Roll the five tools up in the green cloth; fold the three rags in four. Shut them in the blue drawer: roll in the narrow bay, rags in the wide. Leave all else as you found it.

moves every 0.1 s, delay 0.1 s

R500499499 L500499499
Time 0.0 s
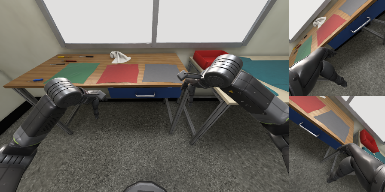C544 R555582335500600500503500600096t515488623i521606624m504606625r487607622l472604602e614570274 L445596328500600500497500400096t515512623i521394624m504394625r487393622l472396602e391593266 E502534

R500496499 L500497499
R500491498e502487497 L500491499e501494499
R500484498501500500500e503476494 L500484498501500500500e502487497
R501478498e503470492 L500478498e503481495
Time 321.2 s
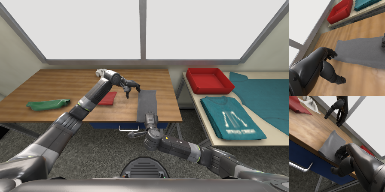C549 R508648321500593536500464593041t515519624i521575625m504576626r488575621l472577609e584623260 L481628365501600500425501434084t515503624i521404625m504403625r488403621l472404607e416600290 E500549

R500504494515500500500m500497499 L475493490500484500500
R500504495515500500500 L475492490500485500500
R500504494514500500500i499500500 L476492490500485501500
R500504495514500500500 L475492491499484501500
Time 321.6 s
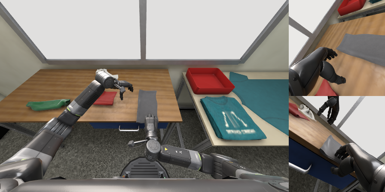C549 R508650320501584555500445584040t515519624i521575625m504574625r488575621l472577609e586624255 L470625361501600500442501418084t515503624i521404625m504403625r488403621l472404607e408600284 E500549

R500504495514500501500m500499500 L476493491499485500500
R500504496514500501500 L479494492500487500500
R500504496514500500500e497501499 L483495493500489501500
R500504496514500500500 L487496495500492501500
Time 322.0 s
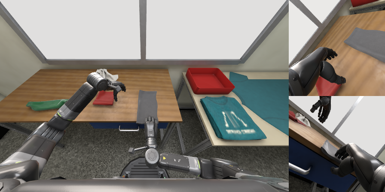C549 R508651318501568573500427568040t515519624i521575625m504574625r488575621l472577609e585625252 L459622357501600500464500407084t515503624i521404625m504403625r488403621l472404607e401600278 E500549

R501504497514500500500 L491497497499494500500
R501504498512500500500 L496498498499497500500
R500503498510500500500m501500501
R500502498507500500500
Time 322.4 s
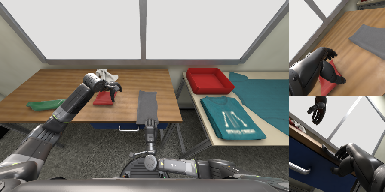C549 R508652318501553585500415553041t515519624i521575626m504574625r488575621l472577609e583626251 L455621356501600500471500404084t515503624i521404625m504403625r488403621l472404607e400600277 E500549

R501501498505500500500
R501500499503500500500i501499500
Rm500498499
Ri500499500m499498499
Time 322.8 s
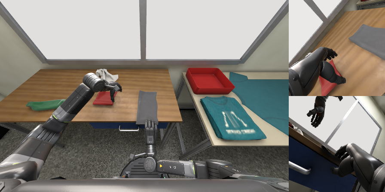C549 R508653317501547588500412547041t515519624i521575626m505575626r488575621l472577609e582627251 L455621356500600500471500404084t515503624i521404625m504403625r488403621l472404607e400600277 E500549

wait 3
R501500501
R502501502m500499499 L502499501
hold
hold
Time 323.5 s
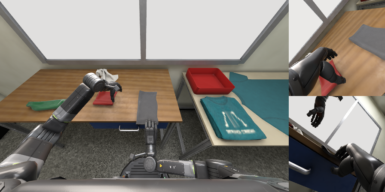C549 R508653318501547588500412547040t515519624i521575626m504574625r488575621l472577609e582626252 L456621356500600500470500404084t515503624i521404625m504403625r488403621l472404607e400600278 E500549

Rm500499500
hold
Ri500499499
R501499500t500505500i500494500m500495500r500495500l500495500
R501496501i500495500
R501493501t500505500r500495500l500495500
R500492501t500504500i500494500m500495500r500495500l500495500
